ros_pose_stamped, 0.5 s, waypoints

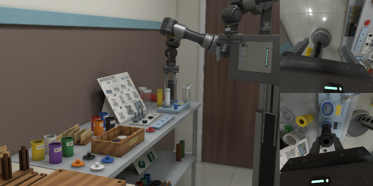R 190 -632 190, 0 0 -100, -73 68 0, 38. L 452 80 407, 0 0 -100, 26 -97 0, 110. Base. Camera 1800 1143 528, -59 -79 -17, -80 60 0
right_pose: {position: {x: 0.1899, y: -0.6317, z: 0.1899}, orientation: {x: -0.399, y: 0.917, z: 0.002, w: 0.000}}
right_gripper: {position: 0.0382}
left_pose: {position: {x: 0.4524, y: 0.0804, z: 0.4075}, orientation: {x: -0.991, y: -0.131, z: 0.000, w: 0.002}}
left_gripper: {position: 0.1100}
base: {forward: 0.0000, left: 0.0000, turn_left: 0.000}

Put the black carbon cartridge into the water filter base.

right_pose: {position: {x: 0.1890, y: -0.6317, z: 0.1751}, orientation: {x: -0.399, y: 0.917, z: 0.000, w: 0.000}}
right_gripper: {position: 0.0283}
left_pose: {position: {x: 0.4522, y: 0.0809, z: 0.4074}, orientation: {x: -0.991, y: -0.131, z: 0.000, w: 0.002}}
base: {forward: -0.0001, left: 0.0000, turn_left: 0.000}
